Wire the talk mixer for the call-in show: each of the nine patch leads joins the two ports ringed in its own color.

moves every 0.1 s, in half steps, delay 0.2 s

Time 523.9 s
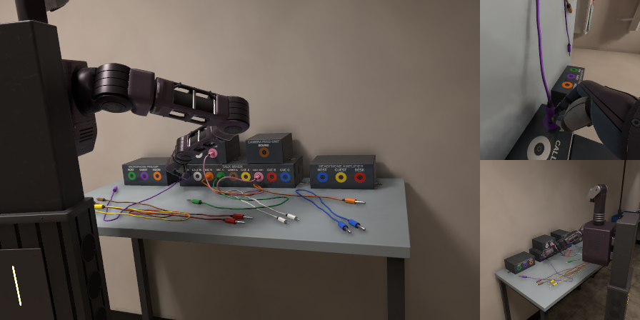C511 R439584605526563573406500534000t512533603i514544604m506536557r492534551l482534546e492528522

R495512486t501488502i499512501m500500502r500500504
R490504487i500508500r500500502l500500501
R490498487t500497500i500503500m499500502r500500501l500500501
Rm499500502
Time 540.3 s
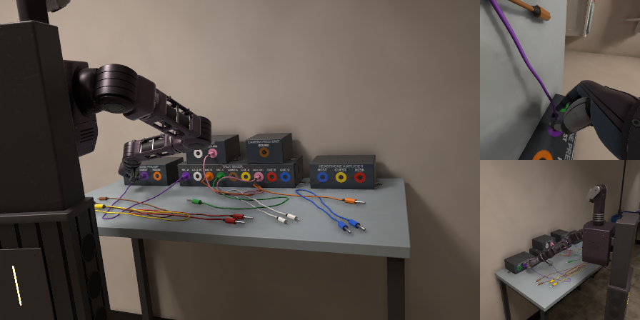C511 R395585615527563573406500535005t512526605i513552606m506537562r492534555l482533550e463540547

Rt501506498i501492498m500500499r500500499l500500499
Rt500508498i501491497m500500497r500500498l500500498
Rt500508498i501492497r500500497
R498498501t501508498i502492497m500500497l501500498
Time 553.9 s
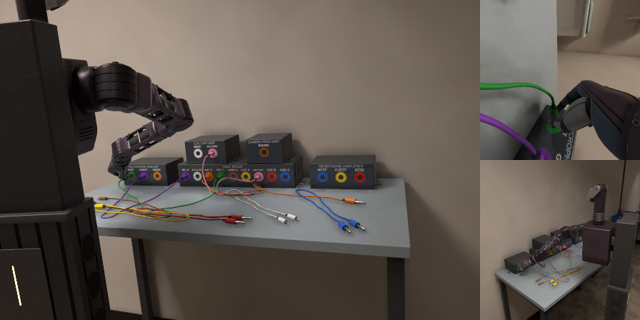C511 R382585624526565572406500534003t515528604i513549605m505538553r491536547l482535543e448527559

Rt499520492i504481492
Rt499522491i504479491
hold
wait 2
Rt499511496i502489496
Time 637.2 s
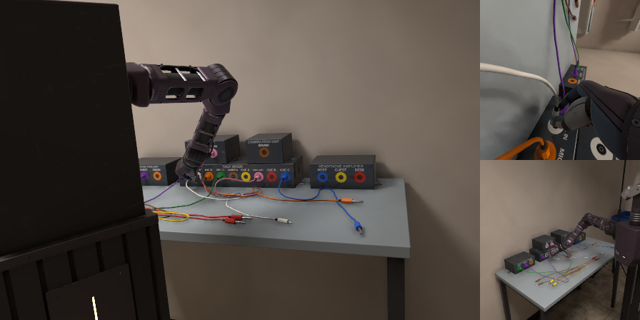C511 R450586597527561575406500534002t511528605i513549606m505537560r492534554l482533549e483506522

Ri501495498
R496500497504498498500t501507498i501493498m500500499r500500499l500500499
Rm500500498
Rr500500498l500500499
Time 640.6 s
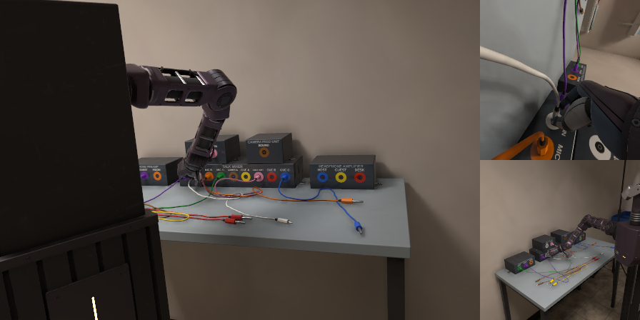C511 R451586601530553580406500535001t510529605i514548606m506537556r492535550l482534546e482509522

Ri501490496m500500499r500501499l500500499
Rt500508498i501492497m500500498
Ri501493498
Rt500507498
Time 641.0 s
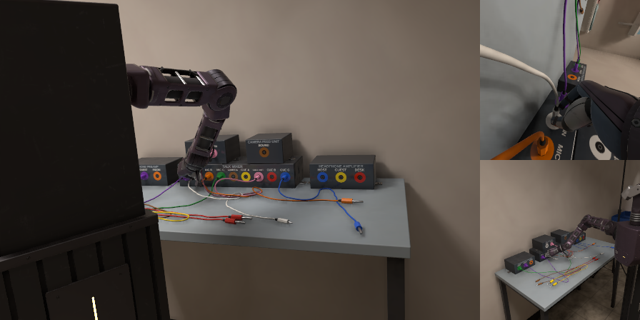C511 R451586601530553580406500535001t510529605i513548606m506537557r492535551l482534546e482509522

R498500501t500502499i500498499m500500501
Rt500499500i500501500l500500501
R497498499t500497500i500503500
R496498495t500495500i499505500
R496498491498500501500t501494500i499506500m500500502r500499502l500500501
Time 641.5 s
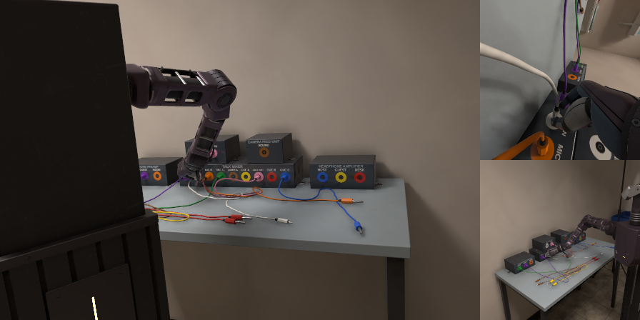C511 R451586601530553580406500535004t510527605i513550606m506537557r492535550l482534546e482509522

R495500489495500503500t502497500r500499504l501499502
R492500484488500503500t502500500m500501503l501499503
R491500480486500504500t502501500m500500502r500499503l500499503
R493498481486502504500r500500502
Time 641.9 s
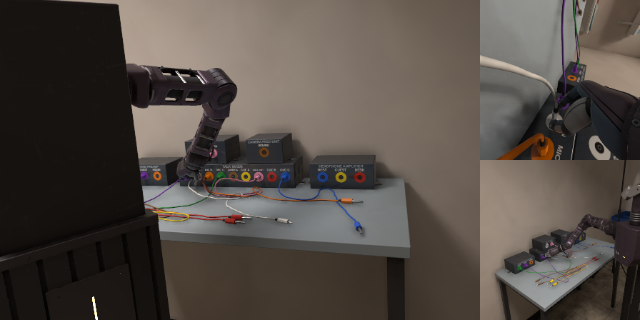C511 R450586599529556577406500535011t511522605i512555606m506537559r492534553l482533548e482508522

R494500487491502504500m499500502l500500501
R497500493495500503500
hold
Rm500500501
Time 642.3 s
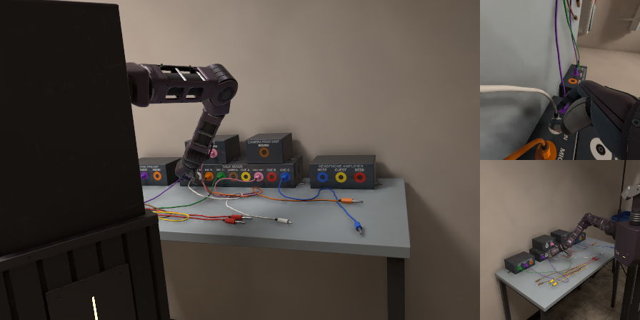C511 R449586596528562573407500536011t512523605i512556606m505537561r492534555l482532550e483506521

R497498499
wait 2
R497496499
hold
R498496496
hold
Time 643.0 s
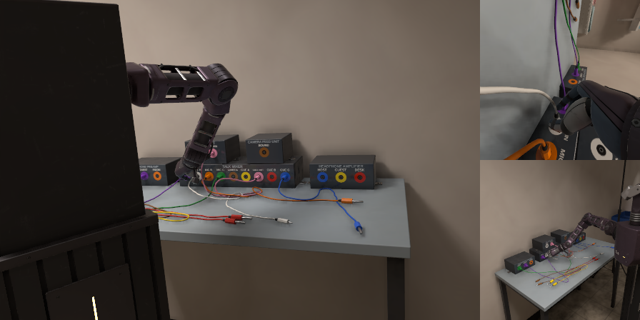C511 R449586596528563573406500535011t512523605i512556606m505537562r492534555l482533550e483505521

R499498498t500506500i501493500
hold
Rt500506500i501492500
R497498499t500503499i500495499
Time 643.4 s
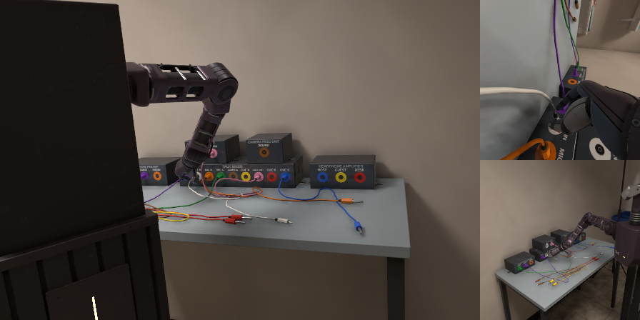C511 R449586596528563573406500535006t512526605i513553606m505537562r492534555l482533550e483505521

Rt501509497i502489496m500500499r500500499l500500499
Rt500502500i500499500m500499500r500499500l500500501
R498498501t500501500i500499500
R498498505t501506498i501493497m500500499l500501500
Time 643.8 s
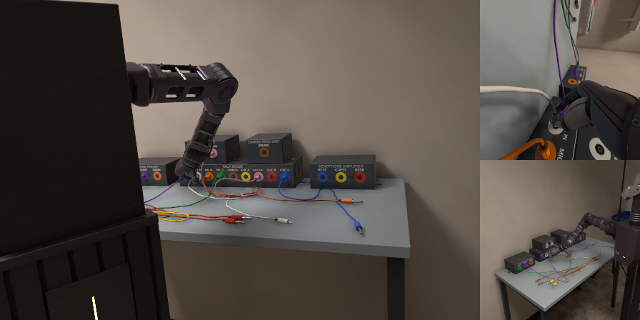C511 R449586596528563573406500535000t513530604i514546605m505537562r492534555l482533549e483505521

R500498509t501511496i502487495m500500497r500500497l501500498
R501498511t501508497i502491496l501500498
R501498513t500509497i501491497m500500497l501500498
Rt500510496m500500497r500500498l501500498
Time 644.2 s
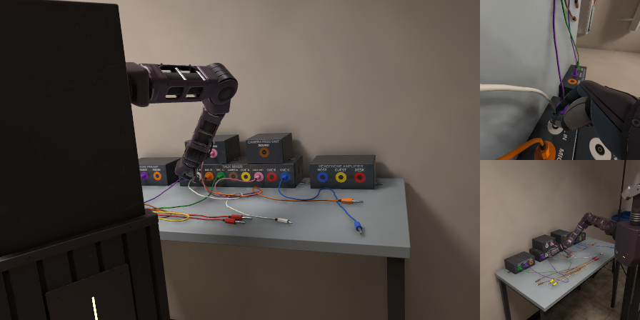C511 R449586597528563573406500535000t514530604i514545605m505537560r492533554l482533549e483506521

Rt500514495i502488495r500500498l500500498
Rt499513495m500500497r500500498l500500498
Rt499512496i502489495r500500498l500500498
Ri501490496m500500498r500500498
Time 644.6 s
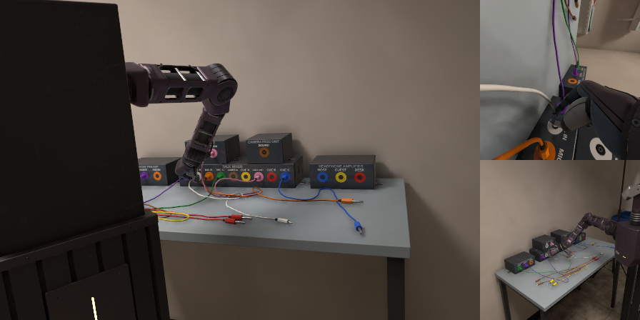C511 R449586597527563573406500535000t514530604i514544605m505537557r492533551l483533547e483506522

Ri501489496m500500498l500500498
Rt499514495i501488495r499501498l500501498
R502500510
R504500514t499512496i502490495m500501499
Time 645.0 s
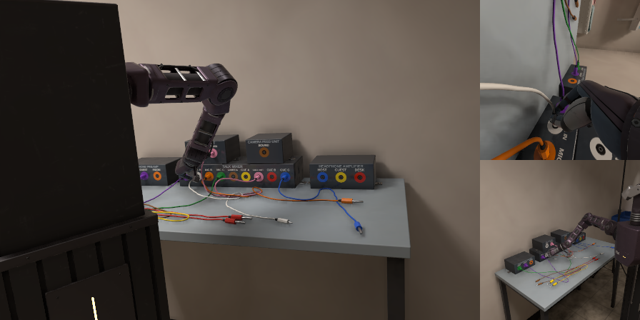C511 R449586597527563573406500535000t514530604i514544605m505537554r492533549l482533544e483506522

R507500519t499510496i502491496r500501499l500501499
R509500524500502500500t499510497
R510500526t499514495i502487495r500501500
R511500528t500509497i501491497r500501500
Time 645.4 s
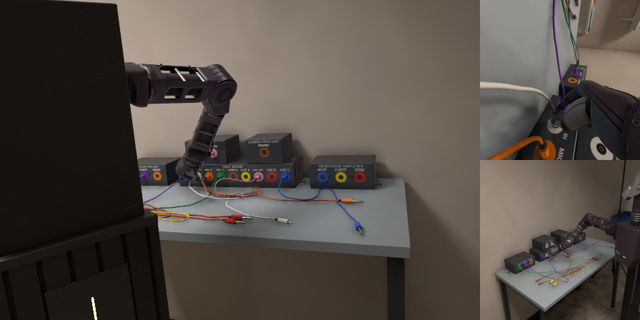C511 R450586598527564572406500535000t514530604i515545605m505538553r492535547l482535543e482507522

Rt499503499i500497499
R508502523t499499500i499501500r500499500
R508502516t499497500i499504500r500499500
R504502509t499495500i499506500
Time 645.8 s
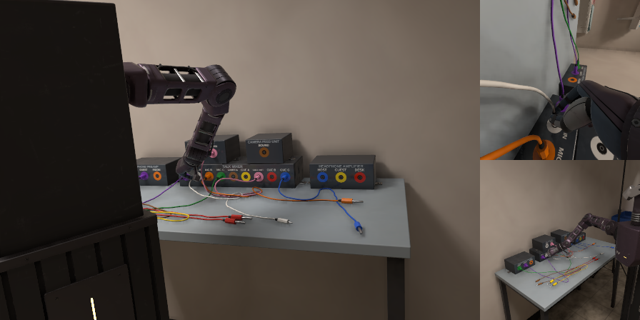C511 R450586599527564572406500535000t516529604i515545605m505538553r492535547l482535543e482507522

R502502504t498492501i499511501m500498503r500500503l501498502
R495502494t497493500i498509500m500498504r500499503l500499504
R491496485t498498500m500499506r500499506
R492494484i499501500r500500504l500500502
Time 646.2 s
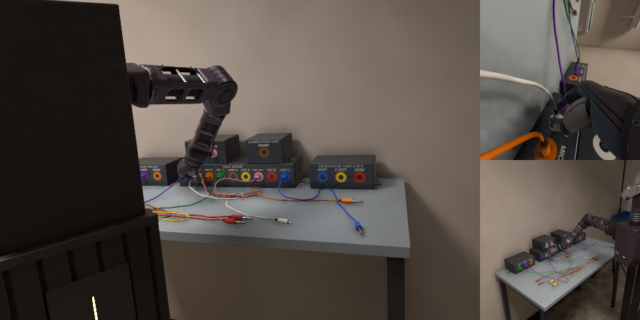C511 R450586599528563572407500536012t513521604i513556605m505536556r492534550l482533545e483507522

R496498491m500500503r500500503l500500503
Rm500500502r500500502
Rm500500502
Rr500500501l500500501
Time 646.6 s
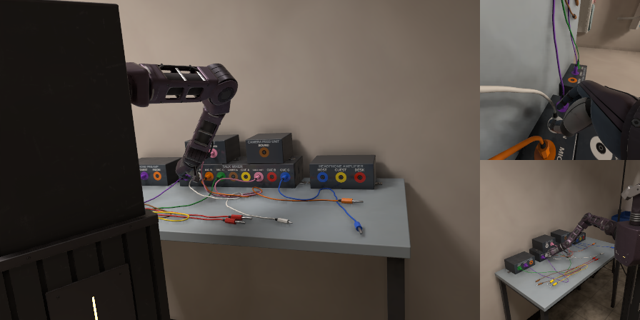C511 R450586597528563572407500536011t513522604i513557605m505535560r492533554l482533549e483506522

Rl501499501
Rm500501501
Rr500500501
Rm500501501
hold
R496494495t500499500i500501500
R492488488
R491478476500496500500
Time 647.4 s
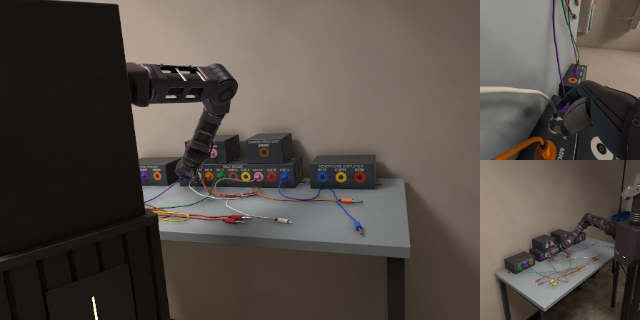C511 R449586597528563572407500536012t513522604i513557605m505537562r492533556l482532550e483506521

R487470464500492500500
R486472451502484499500
R489482443502474499500
R492492440500466500500
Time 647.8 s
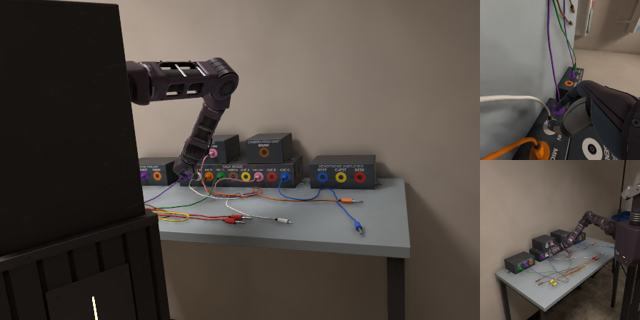C511 R448581592525563573405500532013t513522604i513557605m505537562r492533556l482532550e484499520

R491496438498462501500
R491498438500460500500
R491500438500460500500
R491500438499460498500
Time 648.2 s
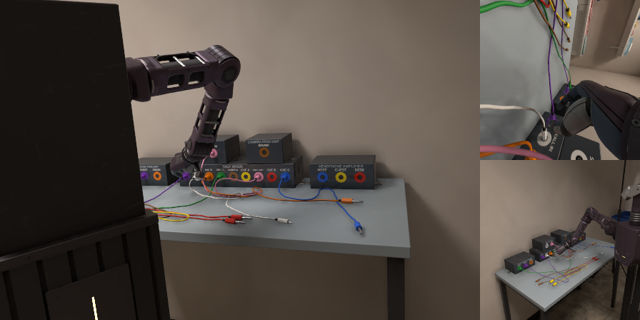C511 R445579580507563578400500509013t513522604i513557605m505537562r492533556l482532550e486492517

R491500438499460498500
R491500438500460500500
R492500440498460501500
R492500442500460500500
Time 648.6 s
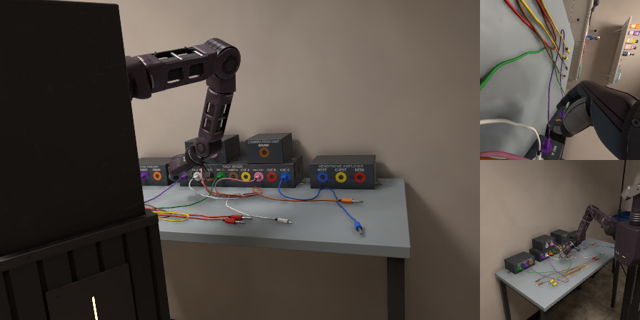C511 R443579566483563576403500478013t513522604i513557605m505537562r492533556l482532550e486489516

R492500440500460500500
R492498440500460500500
R492498440500460500500
R496498444500462500500
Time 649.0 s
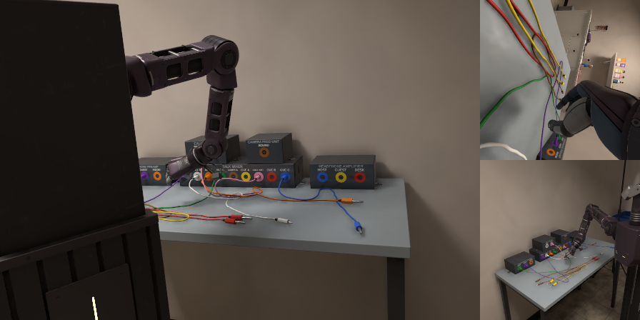C511 R442579555465563569411500455013t513522604i513557605m505537562r492533556l482532550e485487517

R503500445500462500500
R516500448499460498500
R525500450499460498500
R533500453500460500500
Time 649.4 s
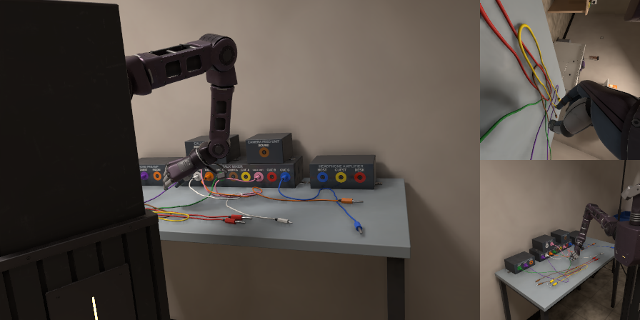C511 R441579543447562557427500432013t513522604i513557605m505537562r492533556l482532550e484485518

R536500454500462500500
R536500454500462500500
R536500454500462500500
R536500454500460500500
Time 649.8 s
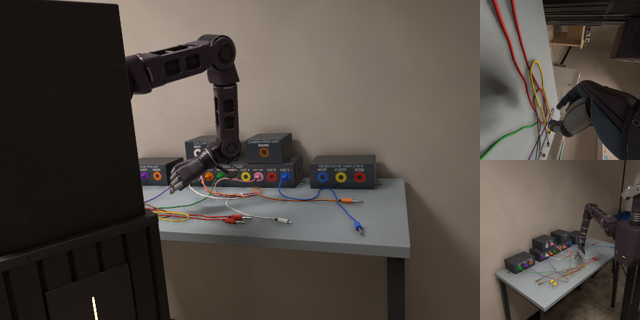C511 R448579532434563541448500415013t513522604i513557605m505537562r492533556l482532550e483485519

R536500454499460498500
R536500454499460498500
R534500455500462500500
R534500455500462500500
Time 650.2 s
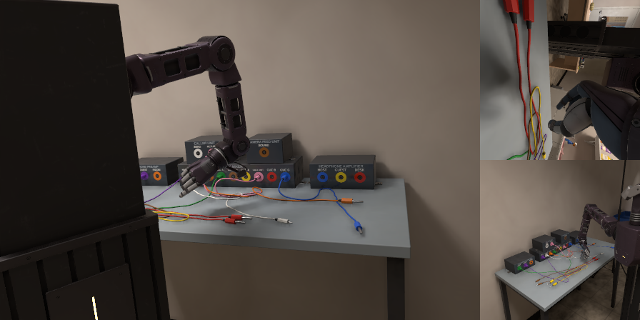C511 R456579522425563520474500403013t513522604i513557605m505537562r492533556l482532550e482486519

R534500455500460500500
R533500453499460498500
R533500453499460498500
R534498455500460500500
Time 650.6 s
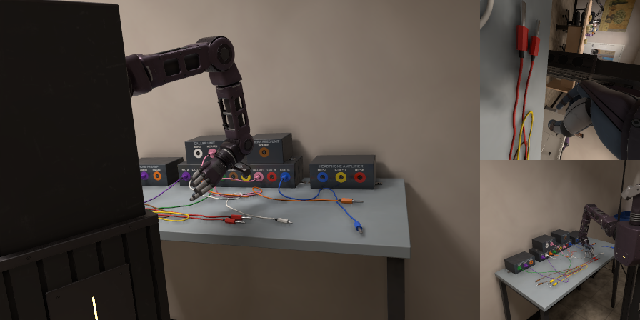C511 R464579511422563496505501400013t513521604i513557605m505537562r492533556l482532550e482486520

R534498455500460500500
R533500453499460498500
R533500453499462498500
R532500454500462500500e491498509
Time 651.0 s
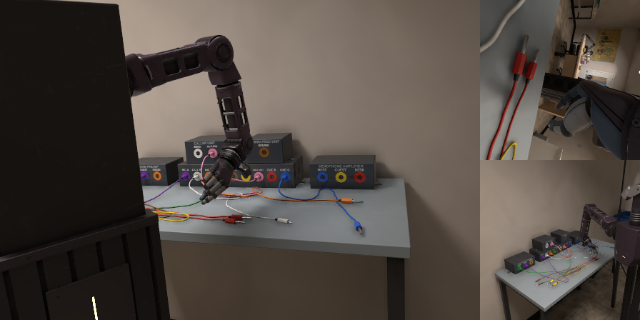C511 R471579502425563478529501404013t513521604i513557605m505537562r492533556l482532550e481486520

R532500454500460500500
R532498454499460498500
R532498454499460498500
R533500453500462500500
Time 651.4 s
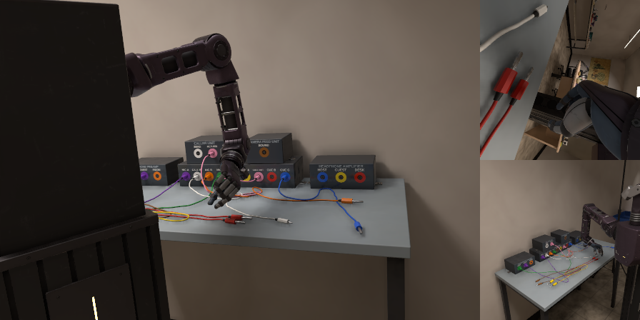C511 R478579492434562458555501416013t513521604i513557605m505537562r492533556l482532550e479484522

R532500454500462500500
R531498452499460498500
R531498452499460498500
R532500454500460500500
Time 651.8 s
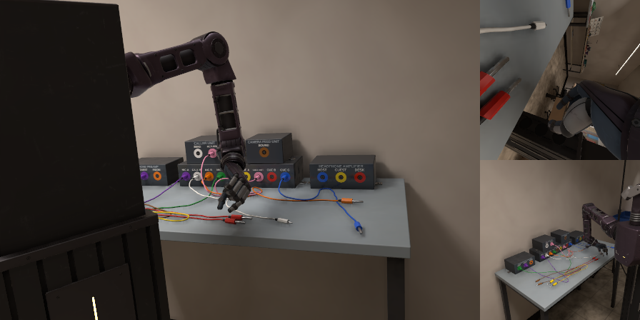C511 R486579482448562442575501434013t513521604i513557605m505537562r492533556l482532550e478484523

R532500456502460499500
R531500468502460499500
R529500491500460500500
R529502515499460498500
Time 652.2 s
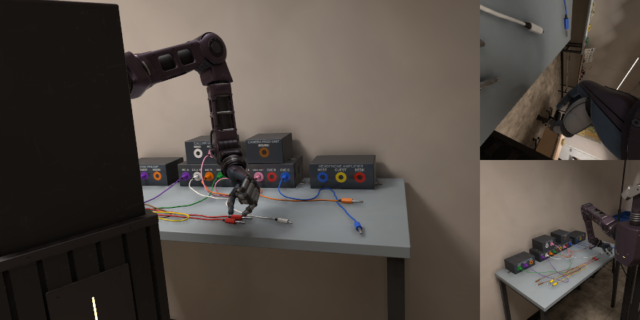C511 R493579472467563430591501458013t513521604i513557605m505537562r492533556l482532550e476485525

R530504535499460498500
R531504547500460500500
R530504550500460500500
R530504550502460499500
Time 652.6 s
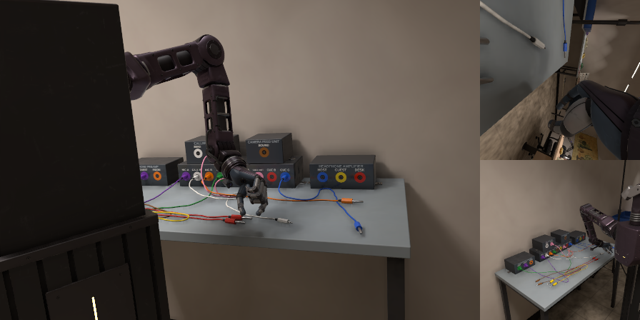C511 R500580476488562423599500485013t513521604i513557605m505537562r492533556l482532550e475486527

R530504550502460499500
R530504550502460499500
R529504548499462498500
R528504546499462498500
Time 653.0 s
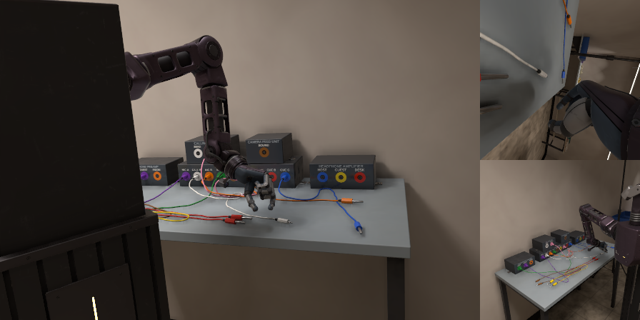C511 R508581487510563423599501513013t513521604i513557605m505537562r492533556l482532550e474486527

R527504547500462500500
R522502536502472499500
R510500517502486499500
hold
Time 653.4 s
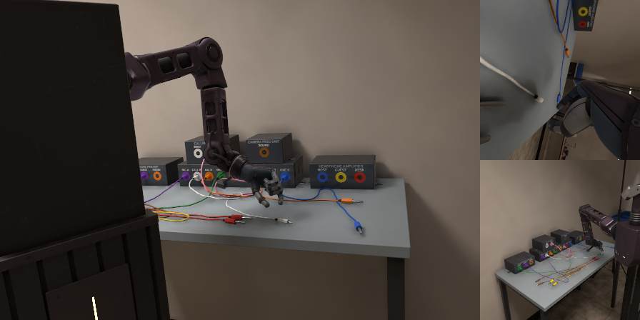C511 R515582497530562428592501539013t513521604i513557605m505537562r492533556l482532550e474487528

hold
R502500504500494500500
R505500511500490500500
R504500509500492500500
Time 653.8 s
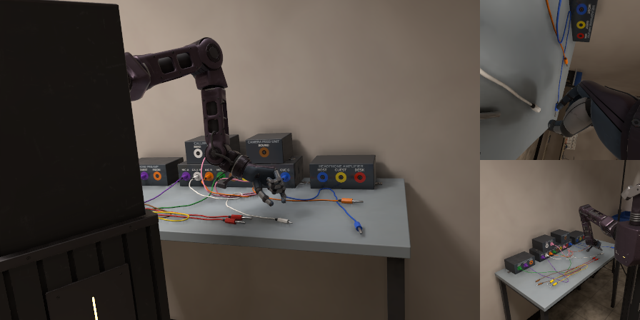C511 R516582498533563429591500542013t513521604i513557605m505537562r492533556l482532550e474487528

hold
hold
hold
hold
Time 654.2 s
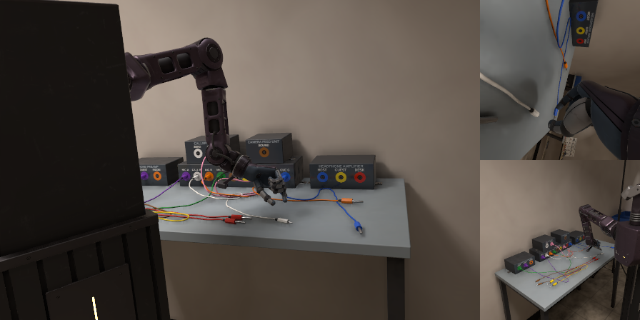C511 R517582500536563431589500546013t513521604i513557605m505537562r492533556l482532550e474487528

R498500496500494500500
R499502494500486500500
R499506489500476500500
R499510487500468500500
R498512486500464500500
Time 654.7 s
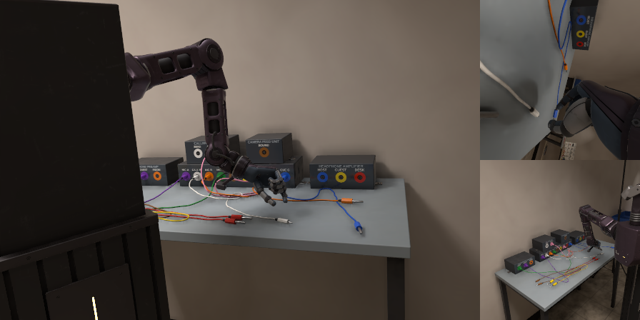C511 R517583499542563434584500554013t513521604i513557605m505537562r492533556l482532550e475489527

R498514486502466499500
R497524488502474499500
R497536493500482500500
R498538496
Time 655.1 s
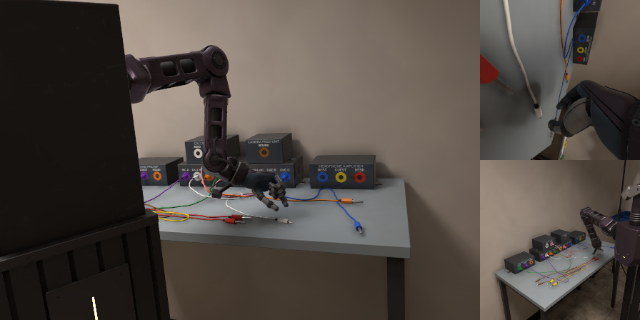C511 R518586496556563446570500572013t513521604i513557605m505537562r492533556l482532550e479495525

R499534498
R498524501
R497514499
R497506499
